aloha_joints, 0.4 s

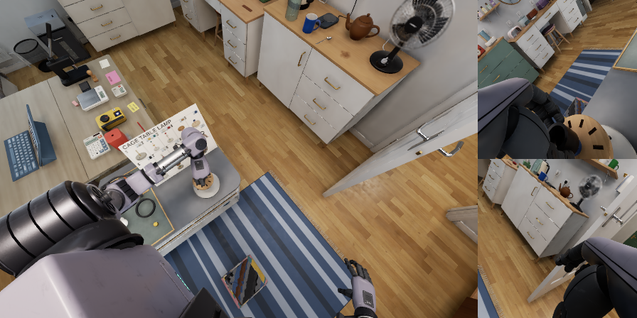R joints -20 30 97 59 -31 -36, 387 -375 157, 21 12 -97, 91 34 23, 96, tips 15 -12 123, 26 106 124, 5 106 125, -16 106 122, -40 102 103. L joints -10 29 101 62 -107 -115, 259 350 180, 0 0 -100, 57 82 0, 36, tips 15 -20 124, 23 -71 125, 5 -71 125, -12 -43 55, -28 -40 51. Torso joints 639. Base. Head 44 67. Camera 202 40 1008, 28 27 -92, 69 -72 0
[-0.174, 0.502, 1.759, 1.076, -1.866, -2.004, 0.37, 0.015, -0.020, 0.124, 0.023, -0.071, 0.125, 0.005, -0.071, 0.125, -0.012, -0.043, 0.055, -0.028, -0.040, 0.051, -0.347, 0.530, 1.692, 1.034, -0.535, -0.628, 1.00, 0.015, -0.012, 0.123, 0.026, 0.106, 0.124, 0.005, 0.106, 0.125, -0.016, 0.106, 0.122, -0.040, 0.102, 0.103, 0.639, 0.000, 0.000, 0.000, 0.768, 1.172]

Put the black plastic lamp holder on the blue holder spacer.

[-0.211, 0.547, 1.776, 1.144, -1.769, -1.899, 0.43, 0.015, -0.018, 0.124, 0.023, -0.074, 0.125, 0.005, -0.073, 0.125, -0.012, -0.042, 0.056, -0.027, -0.040, 0.051, -0.348, 0.528, 1.693, 1.033, -0.535, -0.628, 1.00, 0.015, -0.012, 0.123, 0.026, 0.105, 0.124, 0.005, 0.106, 0.125, -0.016, 0.106, 0.122, -0.040, 0.102, 0.103, 0.639, 0.000, 0.000, 0.000, 0.768, 1.172]
